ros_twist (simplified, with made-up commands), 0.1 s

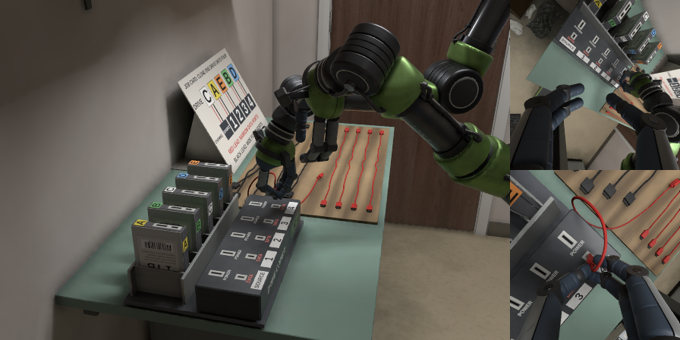R 566 6 113, 0 -29 -96, -66 -72 22, 0, tips 0 -9 145, 12 6 146, -12 -5 143. L 467 224 323, 27 -27 -92, 52 -77 38, 32, tips 0 25 145, 12 -23 146, -12 -24 146. Base. Camera 315 1092 690, 25 -87 -43, -96 -26 -2

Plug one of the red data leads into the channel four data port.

right_twist: {linear: {x: 0.000, y: 0.000, z: 0.000}, angular: {x: 0.00, y: 0.00, z: 0.00}}
right_gripper: {position: 0.000}
right_thumb: {thumb_x: 0.000, thumb_y: 0.000, thumb_z: 0.000}
right_index: {index_x: 0.000, index_y: 0.000, index_z: 0.000}
right_middle: {middle_x: 0.000, middle_y: 0.000, middle_z: 0.000}
left_twist: {linear: {x: 0.000, y: 0.000, z: 0.000}, angular: {x: 0.00, y: 0.00, z: 0.00}}
left_gripper: {position: 0.032}
left_thumb: {thumb_x: 0.000, thumb_y: 0.000, thumb_z: 0.000}
left_index: {index_x: 0.000, index_y: 0.000, index_z: 0.000}
left_middle: {middle_x: 0.000, middle_y: 0.000, middle_z: 0.000}
cmd_vel: {linear: {x: 0.000, y: 0.000}, angular: {z: 0.00}}
